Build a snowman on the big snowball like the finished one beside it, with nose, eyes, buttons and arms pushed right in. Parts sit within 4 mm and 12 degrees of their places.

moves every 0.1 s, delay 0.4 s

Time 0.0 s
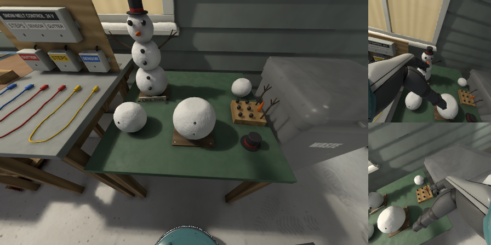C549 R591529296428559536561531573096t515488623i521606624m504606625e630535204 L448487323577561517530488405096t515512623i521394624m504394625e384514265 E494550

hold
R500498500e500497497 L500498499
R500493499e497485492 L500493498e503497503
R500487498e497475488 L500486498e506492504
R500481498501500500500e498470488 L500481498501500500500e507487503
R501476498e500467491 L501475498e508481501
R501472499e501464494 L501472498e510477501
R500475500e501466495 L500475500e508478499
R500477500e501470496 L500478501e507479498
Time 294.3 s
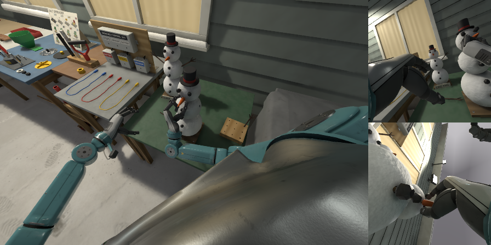C554 R497595349561444556421450536017t515524624i515569626m507543571e551609288 L443616336554565554503562422085t515503625i521403625m504404625e408597222 E467554

R493506492
R486511484
R481510473
R480505466
R483502467
R488500475
R494500487
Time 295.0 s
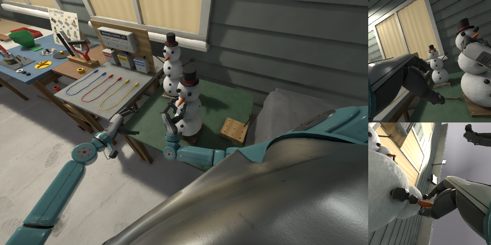C554 R494597346561444556421449536018t515524624i515569626m507543574e548610287 L443616336554565554503562422085t515503625i521403625m504404625e408597222 E467554

R498500496
hold
hold
B503502497
B510508490
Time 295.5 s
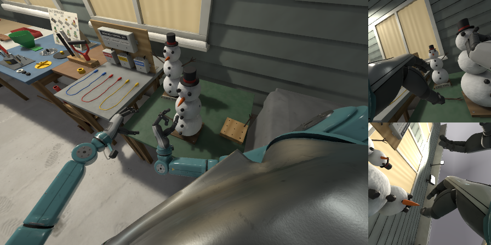C554 R487598332561444556421449536018t515524624i515569626m507543574e542611280 L444616336554565554503562422085t515503625i521403625m504404625e408597222 E467554

B521515479
B532522468
B541528460
B547533455
B550534452
B550534451
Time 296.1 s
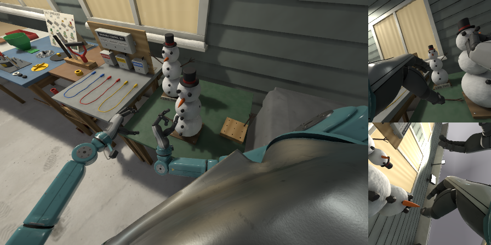C554 R487598332561444556421449536018t515524624i515569626m507543574e541611280 L443616337554565554503562422085t515503625i521403626m504404625e407597222 E467554

B547532454
B541528459
B533523467
B524516476
B512508487
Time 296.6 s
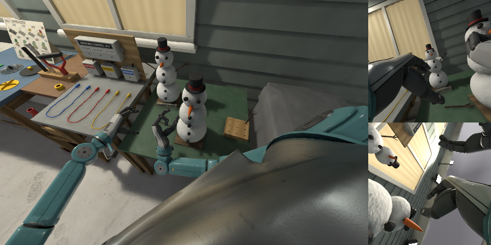C554 R487598332561444556421450536018t515524624i515569626m507543574e542611280 L444616336554565554503562422085t515503625i521403625m504404625e408597222 E467554

hold
hold
hold
hold
hold
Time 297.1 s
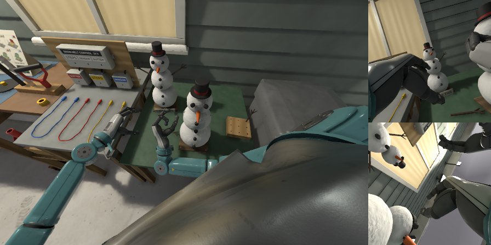C554 R487598332561444556421450536018t515524624i515569626m507543574e543611280 L444616336554565554503562422085t515503625i521403625m504404625e409596221 E467554

hold
hold
hold
Ri500501500
Rt500496501i499506501
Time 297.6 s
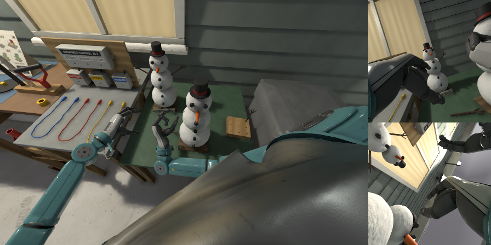C554 R487598332561444556421449536018t515524624i515569626m507543574e542611280 L444616336554565554503562422085t515503625i521403625m504404625e408597222 E467554

Rt500485502i499517502
Rt500473501i499528500
Rt501469498i501529497
Rt500477496i501519496
Rt500488497
hold
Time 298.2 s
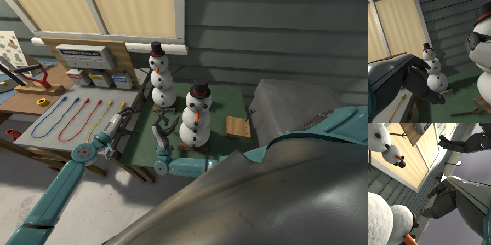C554 R487598332561444556421449536026t515519626i515576627m507543574e542611280 L443616336554565554503562422085t515503625i521403626m504404625e408597222 E467554

hold
R501506502497499505500t500507501i500497501 L496500497499503500500
R501512504494498510500t500512502i500492502 L492500494499506500500
R501515506492498513500t500512501i500489501 L488500490500509500500
R502517506492498515500t500511499i500488500 L487500487500511500500
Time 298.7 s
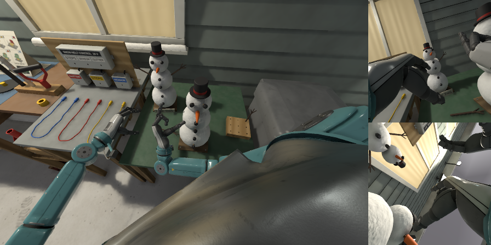C554 R487598332561444556421449536072t515488623i515605624m507543574e542611280 L443616336554565554503562422085t515503625i521403625m504404625e408597222 E467554

R502518507491499517500t500510492i500489494 L488500487500511499500
R502518507491499517500t500511486i500488487 L490500490501509499500
R501519507491499517500t501511484i501488483e489498499 L494500494501505499500
R501519508492499517500t501509489i501490488e491497504 L498500497500502500500
R500518508492499517500t501512494i501490494e491497506
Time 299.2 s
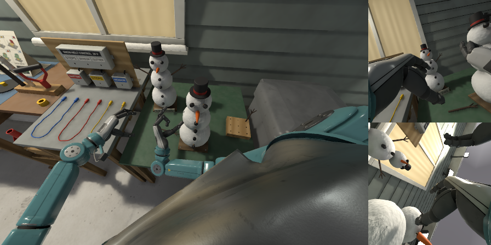C554 R488605335568462562430440539052t515501624i515593625m507543574e538611278 L439616332560565546493562422085t515503625i521403625m504404625e408597221 E467554

R500518508491499517500t501510498i501490499e493496507
R500519508491499517500i501495500e494496507
R500519508491500517500t501506499i501495500e494497507
R499519509491500517500t499496499i500499499e495498507 L500500500
R498519509491500517500t499499499i500495498m500500498e496498507
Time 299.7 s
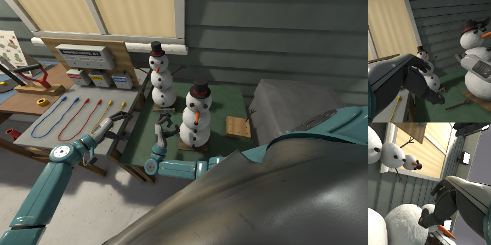C554 R489616339574494567450428548026t516518608i516574608m507543574e531609278 L437616329564564541487562423085t515503625i521403625m504404625e407596221 E467554

R498518509491500517500t499500500i500498500m499500500e497497508
R498518509491501517500t501503501e498497508
R498519509490501516500t501504500m500500501e499498509
R497519509490501516500t501503499i501496499m500500499e500498509
R496518509490501516500t500501500i500501500m500500501
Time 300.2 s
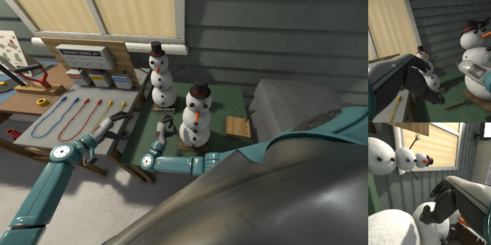C554 R488628343570528566473425560017t517523606i517567607m507543574e529608282 L437616329564565541487562423085t515503625i521403625m504404625e407596221 E467554

R496518510490501516500t500501500i500501500
R496518510490501516500
R496518510490501516500
R496517509490501516500
R496516509489501516500
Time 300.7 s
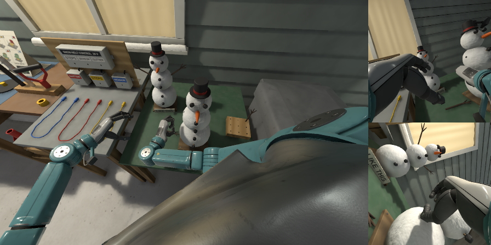C554 R486639348558558557496432573011t517528606i518564607m506543573e528606286 L437616329564565541487562423085t515503625i521403625m504404625e407596221 E467554

R497516510489500515500
R497517510488500515500
R497516510488501515500
R496515510488501514500
R496515509488501514500
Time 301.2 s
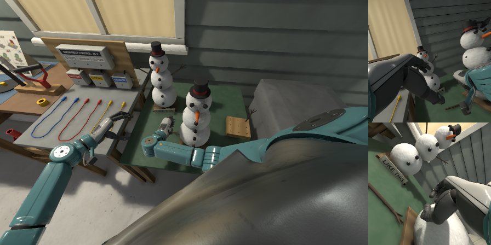C554 R483649352538582542516449585011t517529606i518566607m506543575e529607287 L437616329564565541487562423085t515503625i521403625m504404625e407596221 E467554

R497515508487501514500
R498515507487501514500e507499509
R498517507488501513500e509498513
R498521506491501510500e507497513
R498522503494500507500e502497508
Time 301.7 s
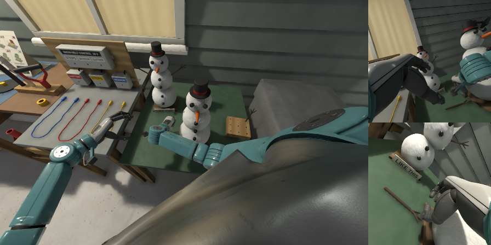C554 R481658357515596522528475593011t517529606i518566607m506543575e531607289 L437616329564565541487562423085t515503625i521403625m504404625e407596221 E467554

R499515501
R500506500
R500502500
R500501500
hold
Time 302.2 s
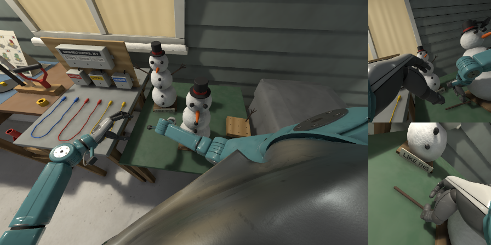C554 R479668359495600503532499595011t517529606i518566607m506543575e533605294 L437616329564565541487562423085t515503625i521403626m504404625e407596221 E467554

hold
hold
R500506501
R500512501t500501500i500498500
R500513500499500501500t500503499i500498499m500500499
R500510500t500501500i500499500
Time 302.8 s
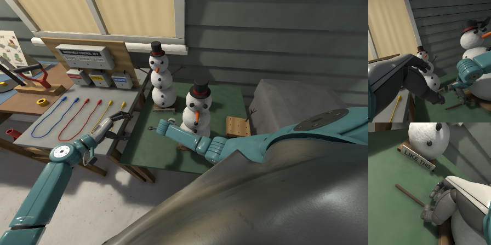C554 R479670359494600502532500595011t517529606i518566607m506543575e533605294 L437616329564565541487562423085t515503625i521403625m504404625e407596221 E467554

R500506500500500500500t500503499i500498499
Rt500499501i500501501
Rt500502499i500497499
Rt500499501i500500501m500500501
hold
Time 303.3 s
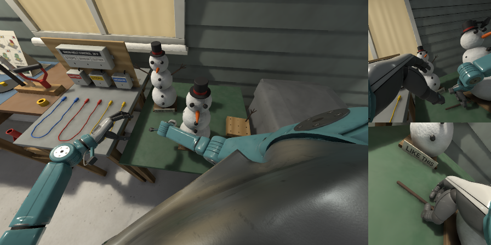C554 R479675359494600502531501595009t517530606i518564607m506543574e531604294 L437616329564565541487562423085t515503625i521403625m504404625e407596221 E467554

R500501500
R500502500
hold
R500501500
R500501500
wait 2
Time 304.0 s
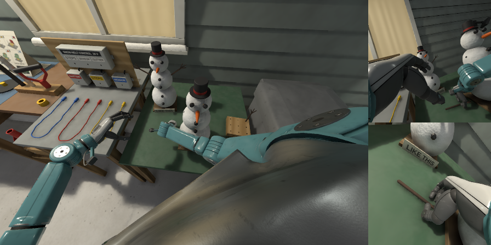C554 R479676359494600502532500595008t517530607i518564608m506543574e531604294 L437616329564565541487562423085t515503625i521403625m504404625e407596221 E467554

Rt500503500i500497500
Rt500505500i500495500
Ri500495500
Ri501495500
Ri501494500
Ri501494500
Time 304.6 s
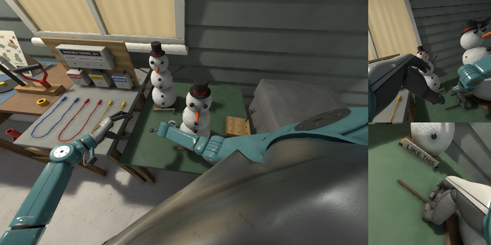C554 R479676359494600502531500595007t517532607i518563608m506543574e531604295 L437616329564565541487562423085t515503625i521403626m504404625e407596221 E467554

Rt500502500i500494500
Rt500503500i500499500
R500501500t500500499i500498499
Rt501502498i501496497m500500497
hold
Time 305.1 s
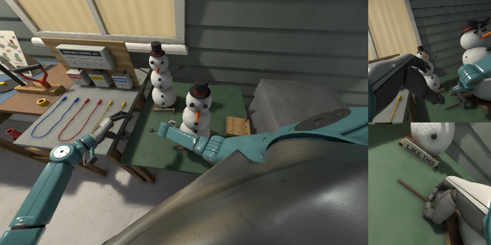C554 R479676359494600502531500595000t517535607i519555609m506543574e531604294 L437616329564565541487562423085t515503625i521403626m504404625e407596221 E467554

R500501500t501504498i501495498m500500497
R500501500m500500497
R500502500m500500497
Rm500500497
Rm500500497
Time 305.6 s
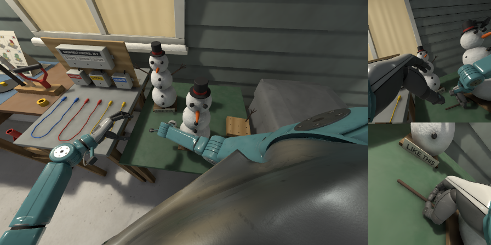C554 R479677359494600502531500595000t518536606i519553608m506543572e531604295 L437616329564565541487562423085t515503625i521403625m504404625e407596221 E467554

R500501500
Rm500500497
hold
Rm500500497
hold
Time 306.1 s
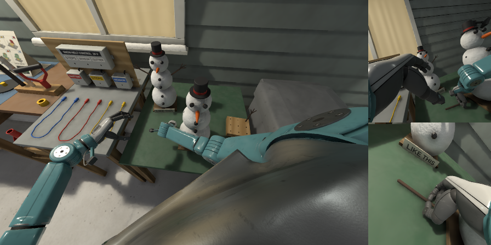C554 R478677359494600502531500595000t518536606i519553608m506543567e530604295 L437616329564565541487562423085t515503625i521403625m504404625e407596221 E467554

hold
Rm500501499
R500500499
R500496499
R500490500
R500487500
R500487500
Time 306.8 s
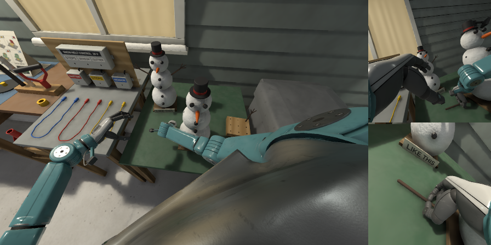C554 R479677359494600502531500595000t518536606i519553608m506544563e530604295 L437616329564565541487562423085t515503625i521403625m504404625e407596221 E467554

R500491500
R500496501
hold
R500499501
R500499500
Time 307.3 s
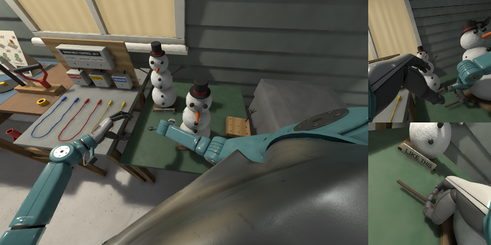C554 R478671359494600502531500595000t518536606i519553608m506544563e532605294 L437616329564565541487562423085t515503625i521403625m504404625e407596221 E467554

hold
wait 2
R499490499501500500500
R498477498503499500500
R495466496508497500500e515502502
R492460492512496500500e517502502
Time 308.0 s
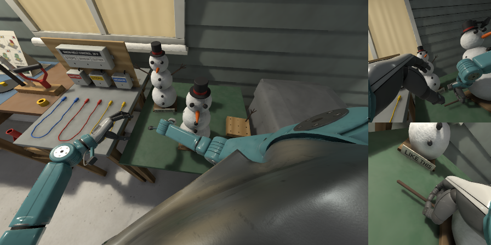C554 R479671359494600502532500595000t518536606i519553608m506544563e533605294 L437616329564565541487562423085t515503625i521403625m504404625e407596221 E467554

R491453490515496501500e517502503
R492449489515495501500e516500506
R494447489515495502500e514500505
R496446490514496503500e511500503
R498447491513496504500e509501501
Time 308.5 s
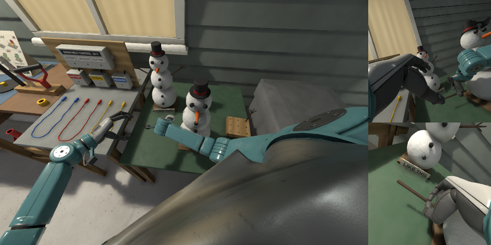C554 R476658358493599512528490595000t518536606i519553608m506544563e538606294 L437616329564565541487562423085t515503625i521403625m504404625e407596221 E467554

R500446493513496504500e508501499
R502446495512496504500
R505446497512495504500
R507446499512494505500
R508446501511494505500t500503499i501495497m500501500e512494513
